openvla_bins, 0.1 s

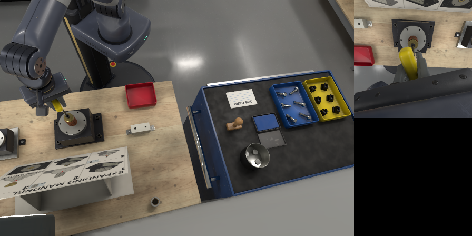R -375 -41 702, -14 38 91, -84 45 -32, 17. Base. Camera 936, 14 -37 -92

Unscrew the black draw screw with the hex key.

128 129 130 128 128 128 1 128 128 128
